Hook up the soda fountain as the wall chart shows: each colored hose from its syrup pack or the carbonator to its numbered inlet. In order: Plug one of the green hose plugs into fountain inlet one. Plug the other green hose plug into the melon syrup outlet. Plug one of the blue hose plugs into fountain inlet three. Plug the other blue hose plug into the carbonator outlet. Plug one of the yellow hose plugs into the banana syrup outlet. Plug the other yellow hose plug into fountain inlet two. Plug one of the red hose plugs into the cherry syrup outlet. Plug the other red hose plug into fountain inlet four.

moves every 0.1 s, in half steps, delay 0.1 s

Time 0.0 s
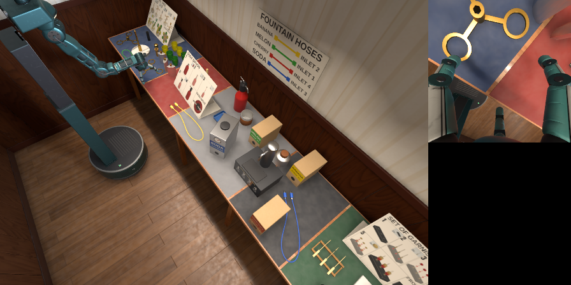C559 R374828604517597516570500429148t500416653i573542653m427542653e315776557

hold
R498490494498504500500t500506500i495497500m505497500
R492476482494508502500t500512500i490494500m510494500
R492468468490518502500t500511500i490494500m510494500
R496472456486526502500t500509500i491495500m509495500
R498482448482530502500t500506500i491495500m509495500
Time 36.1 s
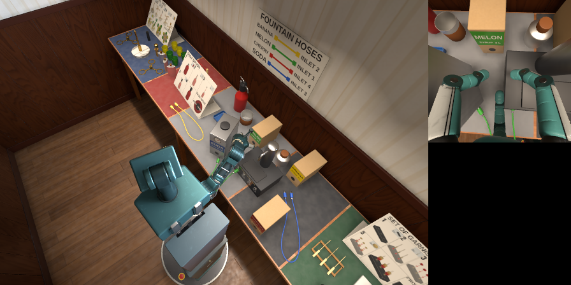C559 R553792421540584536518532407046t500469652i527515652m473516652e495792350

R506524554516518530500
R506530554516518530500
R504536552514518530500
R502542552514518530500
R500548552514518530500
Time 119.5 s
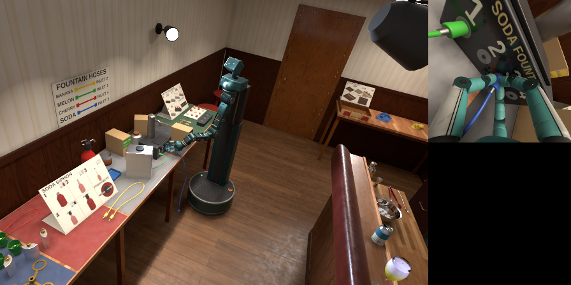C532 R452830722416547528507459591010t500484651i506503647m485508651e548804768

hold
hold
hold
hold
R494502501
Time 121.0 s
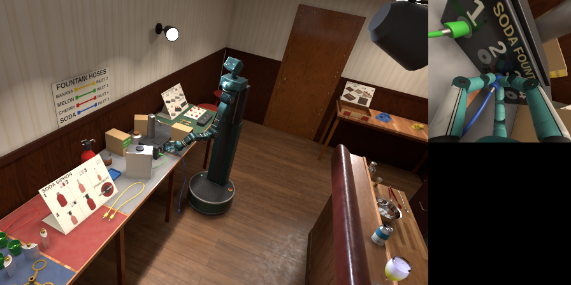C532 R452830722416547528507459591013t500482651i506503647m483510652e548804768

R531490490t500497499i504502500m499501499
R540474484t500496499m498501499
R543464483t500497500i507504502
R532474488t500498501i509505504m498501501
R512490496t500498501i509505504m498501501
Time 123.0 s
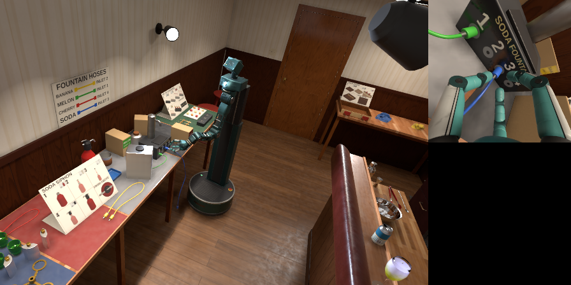C532 R462824718416547528507459591031t500476652i521512652m479512652e552805768

hold
hold
hold
hold
hold
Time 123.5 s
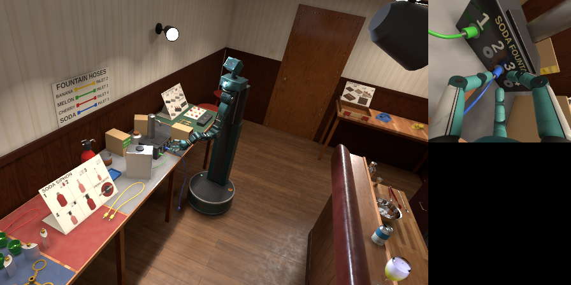C532 R462824718416547528507459591031t500476652i521512652m479512652e552805768

hold
hold
hold
hold
hold
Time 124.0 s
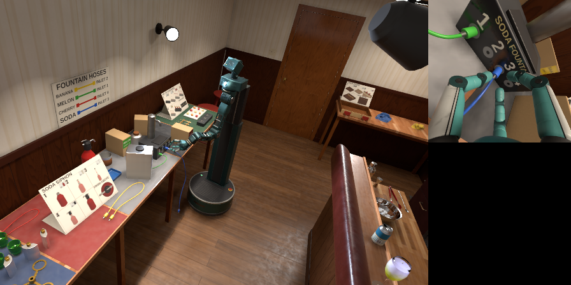C532 R462824718416547528507459591031t500476652i521512652m479512652e552805768

hold
hold
hold
hold
hold
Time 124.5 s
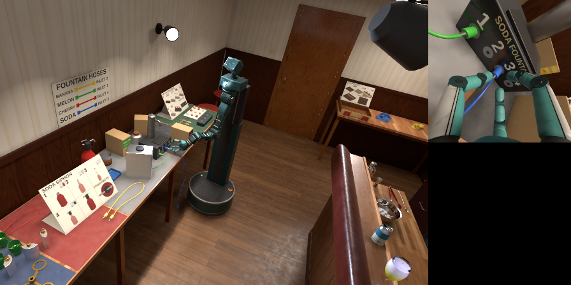C532 R462824718416547528507459591031t500476652i521512652m479512652e552805768

hold
hold
hold
hold
hold
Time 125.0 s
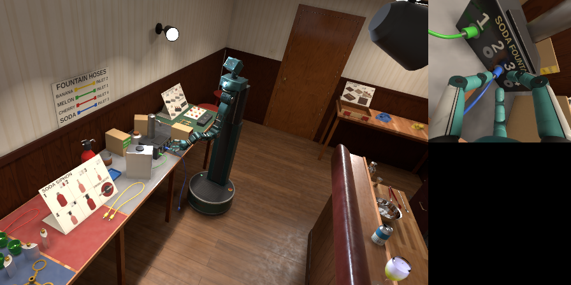C532 R462824718416547528507459591031t500476652i521512652m479512652e552805768

hold
hold
hold
hold
hold
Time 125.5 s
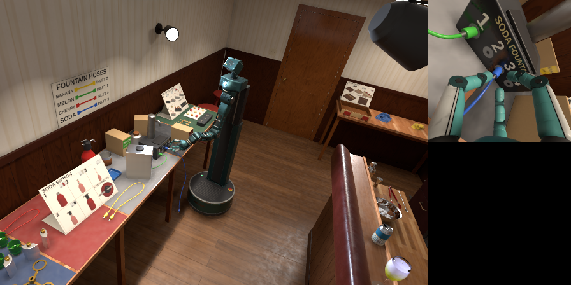C532 R462824718416547528507459591031t500476652i521512652m479512652e552805768

hold
hold
hold
hold
hold
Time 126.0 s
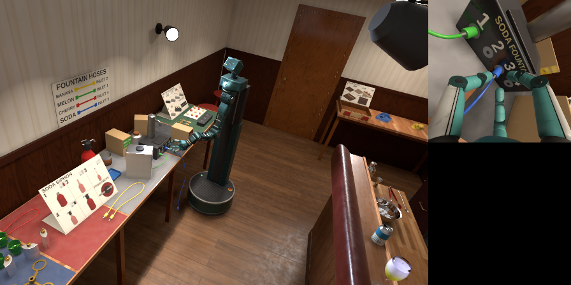C532 R462824718416547528507459591031t500476652i521512652m479512652e552805768

hold
hold
hold
hold
hold
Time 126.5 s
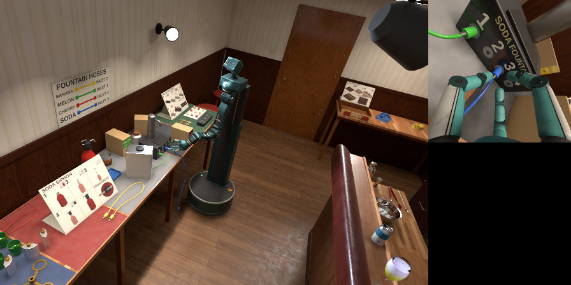C532 R462824718416547528507459591031t500476652i521512652m479512652e552805768

hold
hold
R515484493503498499500t500497500i502501500m497502500
R531468487505496496500t500496500i503502500m496502500
R544454479511490495500
R550448476516484491500
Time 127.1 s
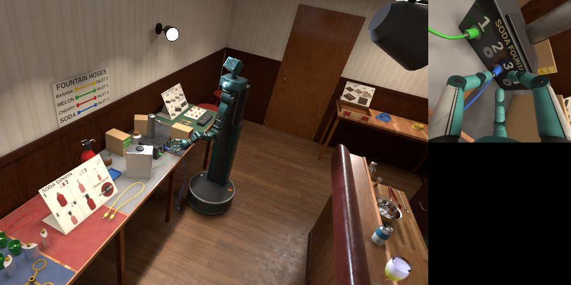C532 R465821717416547527505457590036t500473652i522513652m477513652e552804767

R551450475520482489500
R547456474521482490500
R543460473521480490500
R540466477520480492500
R532472481517484492500
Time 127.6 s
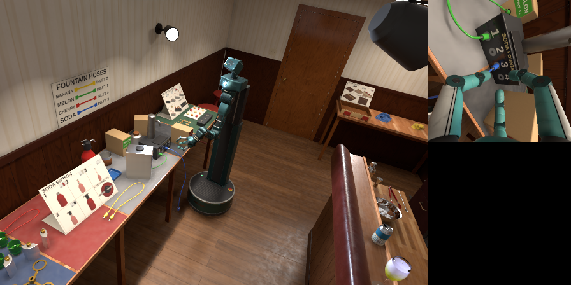C532 R478809710416550521487443581039t500472652i524514652m476514652e552803761

R523480487513488495500
R512488493
R504496498
hold
hold
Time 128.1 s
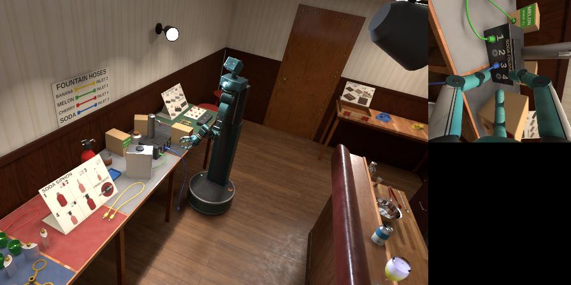C532 R483804707416551518477436574039t500472652i524514652m476514652e552801757

B499500501
B493500504
B482500512
B469499524
B458498537
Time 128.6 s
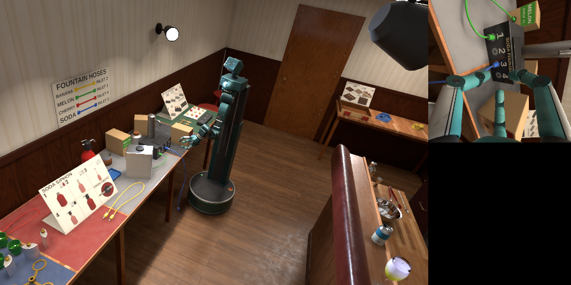C532 R484805709416551519477436573039t500472652i524514652m476514652e553801760

R507494507 B448497543
R505496503500498500500 B440496546
B435496549
B434496548
R499500502 B436496546
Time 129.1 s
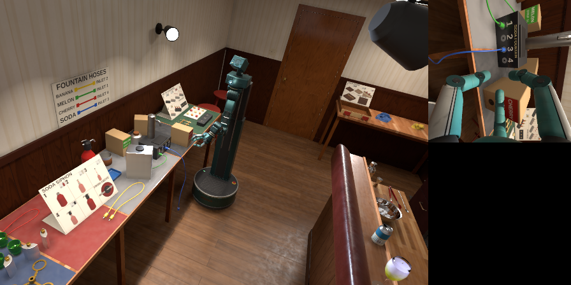C532 R511804723414551507467436569039t500472652i524514652m476514652e572801782

B440496542
B446496537
B454497529
R497502498 B466497520
B479498511
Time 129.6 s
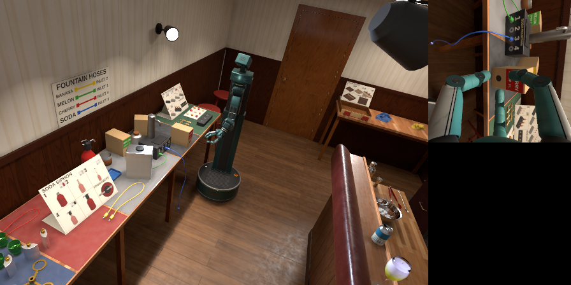C532 R537804741414551494457436564039t500472652i524514652m476514652e589801809

hold
B503498499
R497504493 B511498502
B517498506
B523498509
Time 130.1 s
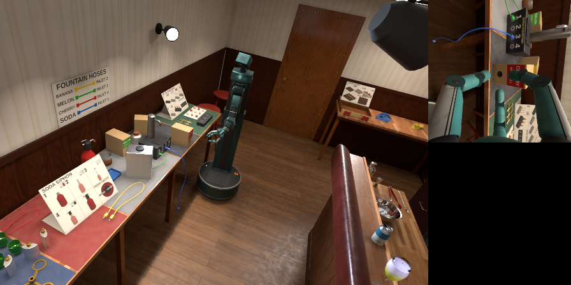C532 R539804744415551493456436563039t500472652i524514652m476514652e590801812

B530498512
B536499516
B543499519
B548500521
B553500522
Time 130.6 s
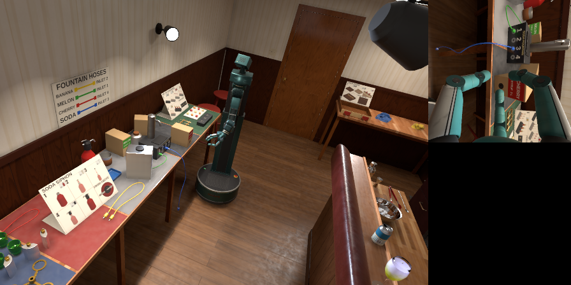C532 R538804727415551491455436563039t500472652i524514652m476514652e588801796

B558501523
B562501523
B566502524
B569502524
B572503523
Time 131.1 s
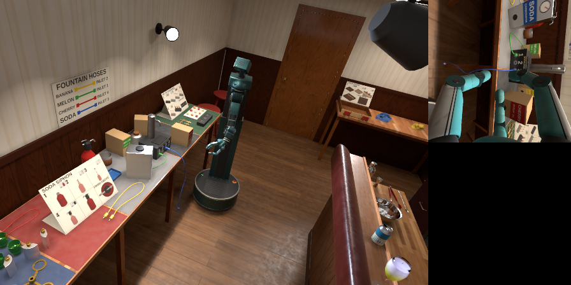C532 R540804693415551486452436560039t500472652i524514652m476514652e586801765

B573503522
B574503521
B576503520
B575503519
B575503518
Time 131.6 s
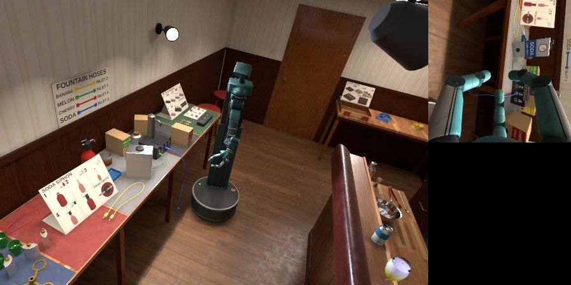C532 R546804650417552480447436556039t500472652i524514652m476514652e586801726

B573502516
B572502515
B570502515
B566502515
B563502513
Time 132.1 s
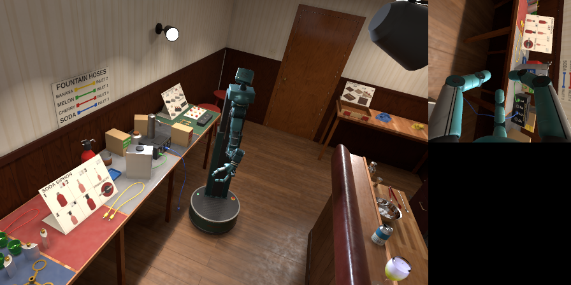C532 R552804613418552475444436552039t500472652i524514652m476514652e588801687

B558502512
B554501510
B548501509
B543501509
B537501508
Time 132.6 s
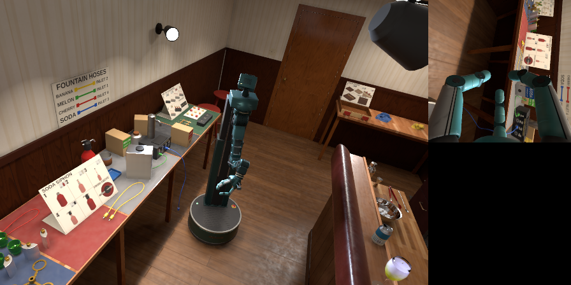C532 R561805577420552471441436549039t500472652i524514652m476514652e592801657

B531501506
B525501505
B518501503
B511501501
hold
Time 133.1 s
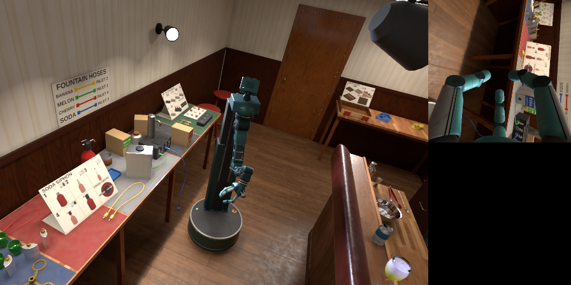C532 R565805561420552468440436548039t500472652i524514652m476514652e594801642

hold
hold
hold
hold
hold
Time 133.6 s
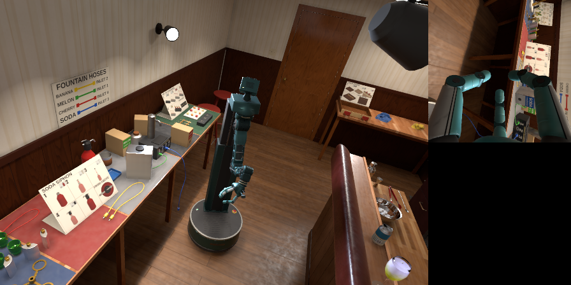C532 R565804561420551468440436548039t500472652i524514652m476514652e594801641

hold
hold
hold
R500502500 B500500500
R500510500e500510500
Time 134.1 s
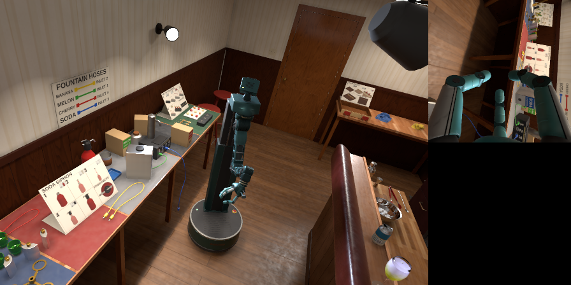C532 R565804561420551468440436548039t500472652i524514652m476514652e594801641

R500520500e500522500
R500530500e501532498
R500540500e500538500
R500550500e499544504
R500554500e498546506
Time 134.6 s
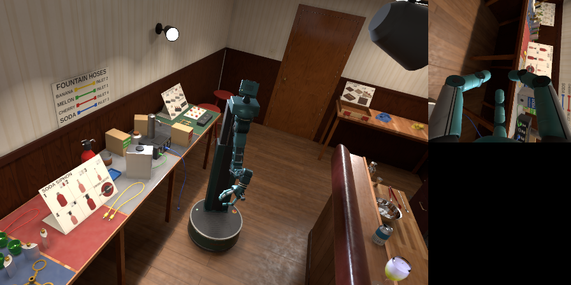C532 R565811561420551468440436548039t500472652i524514652m476514652e594807641

R500548500e501544503
R500542500e500542500
R500540500e500542500
R500542500e500542500
R500542500e500542500
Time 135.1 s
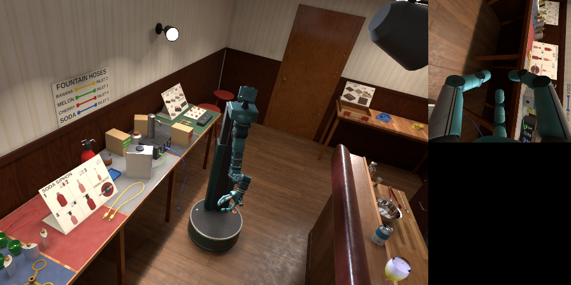C532 R565823560420551468440436548039t500472652i524514652m476514652e594819642

R500542500e500542500
R500540500e500542500
R500542500e500542500
R500540500e500542500
R500542500e500542500
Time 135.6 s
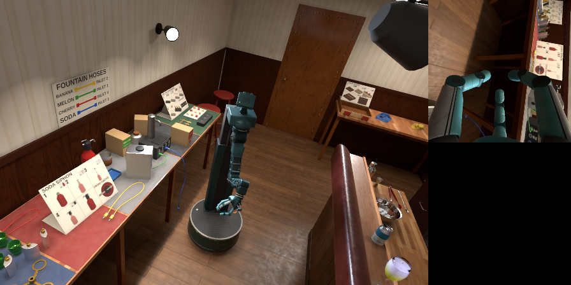C532 R565833560420551468440436548039t500472652i524514652m476514652e594830642

R500542500e500542500
R500542500e500542500
R500540500e500542500
R500540500e500542500
R500540500e500542500
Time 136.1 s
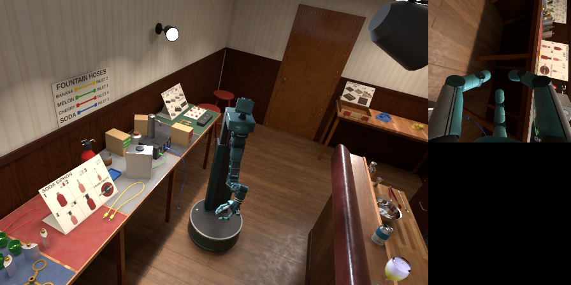C532 R565846560420551468440436548039t500472652i524514652m476514652e594841642

R500542500e500542500
R500540500e500542500
R500538500e501542498
R500530500e500540493
R500518500e501528496
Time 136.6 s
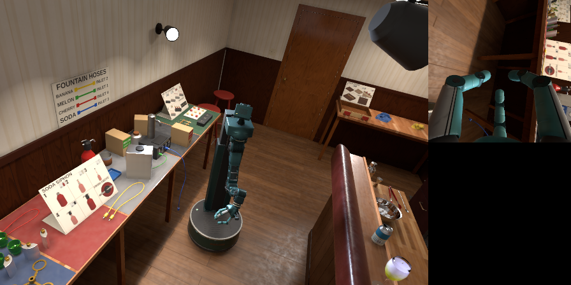C532 R565856560420551468440436548039t500472652i524514652m476514652e594852642

R500506500
hold
hold
hold
R500502500
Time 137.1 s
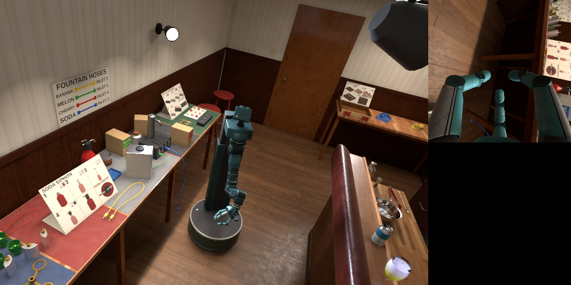C532 R565859561420551468440436548039t500472652i524514652m476514652e594856641

R500502500
R500506500
R500516500e500516500
R500526500e501528498
R500536500e501538498
R500542500e499542502
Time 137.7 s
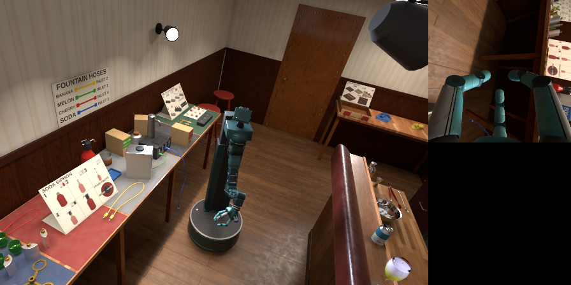C532 R565862561420552468440436548039t500472652i524514652m476514652e594859641

R500554500e499546504
R500552500e499546504
R500548500e501544503
R500544500e499542502
R500542500e500542500
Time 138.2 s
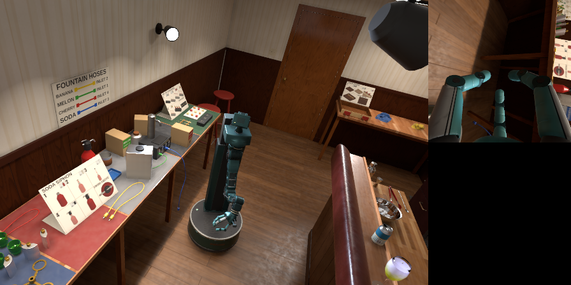C532 R565875560420551468440436548039t500472652i524514652m476514652e594870642

R500542500e500542500
R500540500e500542500
R500542500e500542500
R500540500e500542500
R500542500e500542500
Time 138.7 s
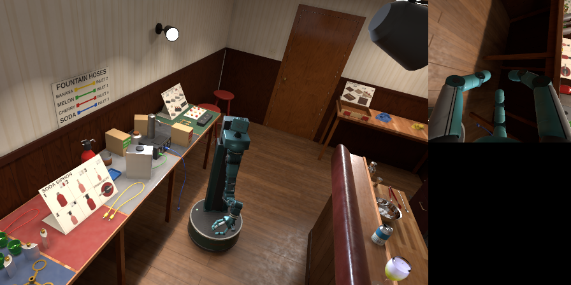C532 R565886560420551468440436548039t500472652i524514652m476514652e594881642

R500542500e500542500
R500542500e500542500
R500540500e500542500
R500540500e500542500
R500542500e500542500
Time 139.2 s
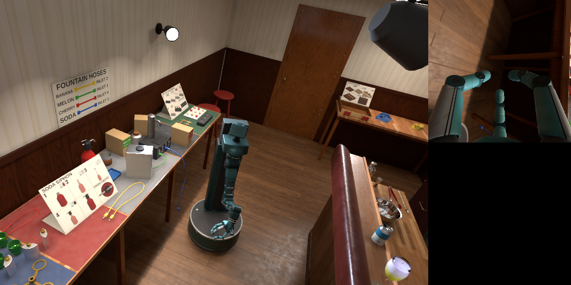C532 R565897560420551468440436548039t500472652i524514652m476514652e594892642

R500542500e500542500
R500542500e500542500
R500542500e500542500
R500540500e500542500
R500532500e501540496
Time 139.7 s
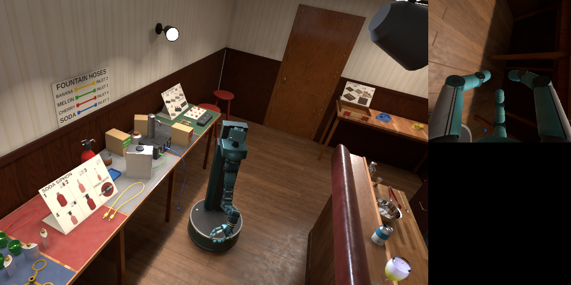C532 R565908560420551468440436548039t500472652i524514652m476514652e594903642

R500522500e500534493
R500512500
hold
hold
hold
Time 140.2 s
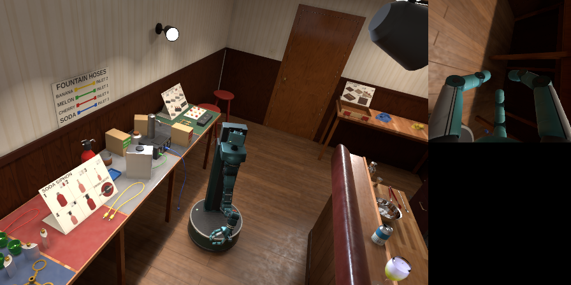C532 R565913560420551468440436548039t500472652i524514652m476514652e594910641

hold
R496502502502500501500
R480510508507498505500
R461520514515496510500
R443530524524492514500
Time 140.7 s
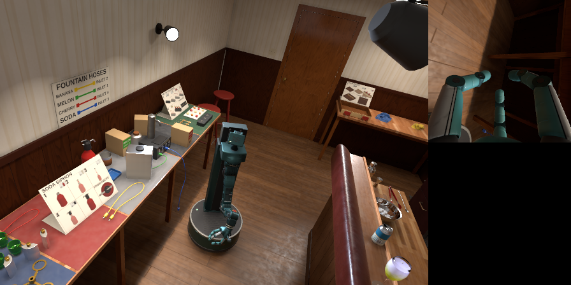C532 R562914562419551469441433545039t500472652i524514652m476514652e594910641

R430534532530490516500
R425538536532490517500
R427540540532490517500
R432540543533490515500
R435538545534490511500
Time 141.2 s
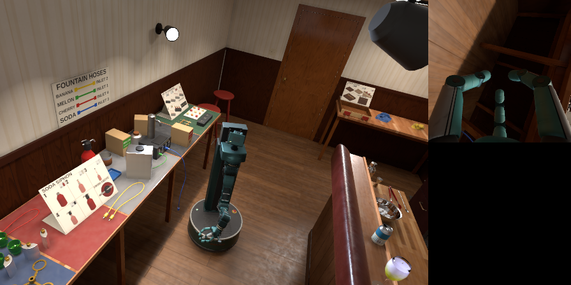C532 R544924571415546475449416519039t500472652i524514652m476514652e589912646

R438540547535488509500
R439540550535488509500
R444542554535488509500
R447540556534488507500
R452542559535488505500
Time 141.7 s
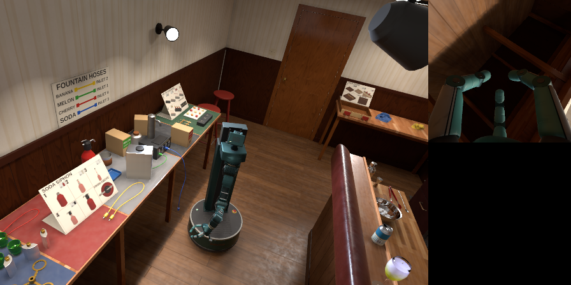C532 R528934584413546480456411486039t500472652i524514652m476514652e585914653

R454540560535488502500
R457542563536490500500
R459542567537490499500
R464542567536488498500
R467540569535488495500
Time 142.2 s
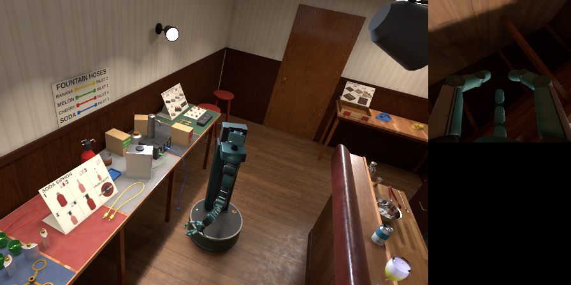C532 R518944599415550485460419456039t500472652i524514652m476514652e584915660

R470540572536490493500
R474540574534490492500
R475540575534490489500
R478540577534490489500
R483538578535490488500
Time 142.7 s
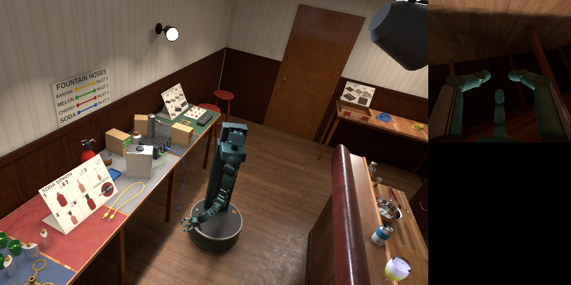C532 R509956621421561495461443427039t500472652i524514652m476514652e585916665

R485536579533492487500
R488534581533492484500
R489534583533492484500
R491532584532492481500
R494530583531494480500
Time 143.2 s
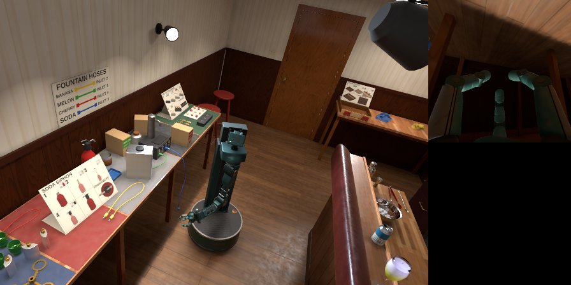C532 R506966643430571508463473411039t500472652i524514652m476514652e586916669

R496528584531494480500
R500526585532494478500
R502524586530494477500
R501522588529494476500
R499520589527496475500
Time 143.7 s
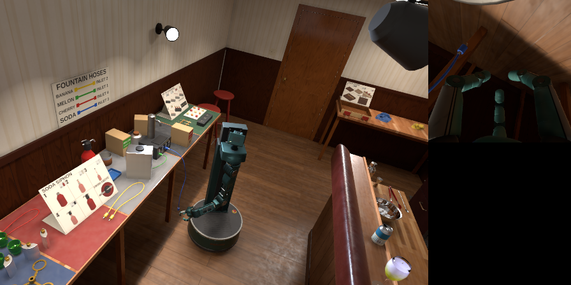C532 R506974666445580525467506406039t500472652i524514652m476514652e586916671

R497516590526496476500
R491510576520498482500
R488506557513498487500
R489502531
R494500513
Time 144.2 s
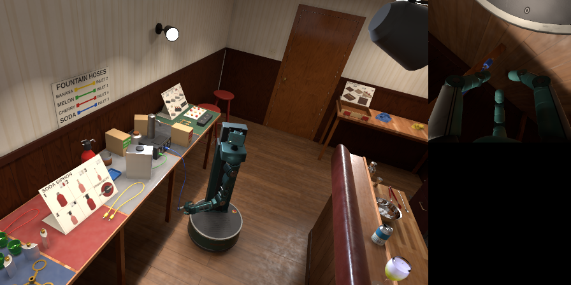C532 R505977686458583537473527408039t500472652i524514652m476514652e584916671

R496498502500502500500
R498500499
hold
hold
R494520513503500499500
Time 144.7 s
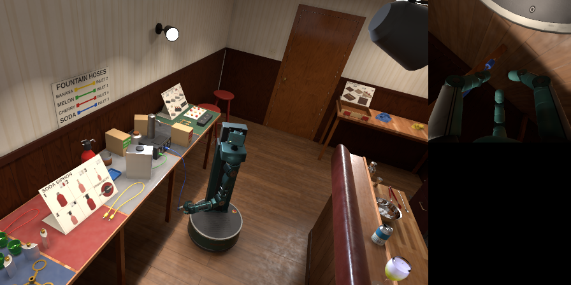C532 R504977686459583537472528408039t500472652i524514652m476514652e583916671

R487540525504500501500
R484548530504498501500
R482546529504498501500
R484548530
R482544529504500501500
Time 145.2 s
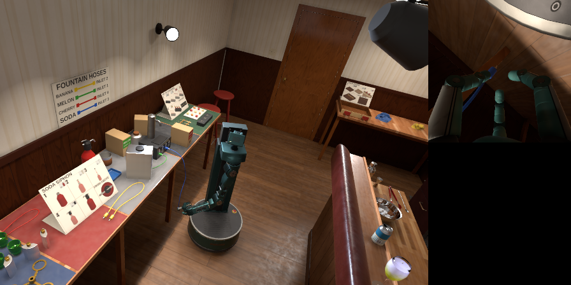C532 R501988693458582540473531409039t500472652i524514652m476514652e577916670

R479528527
R477508523
R480500518
R487498513
R493498507
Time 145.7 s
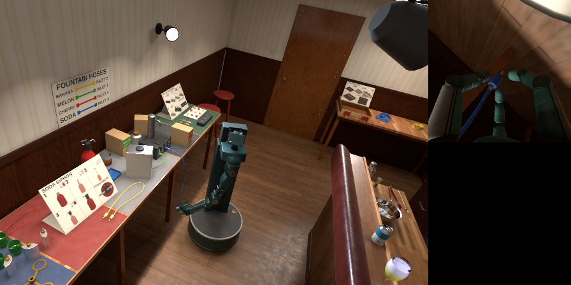C532 R496993699458581541473532409039t500472652i524514652m476514652e568914670

hold
hold
Rt500503500i498499500m502499500
R500500500t500508500i496498500m507496500
Rt500505500m508495500
Rt500505500i496498500m504498500
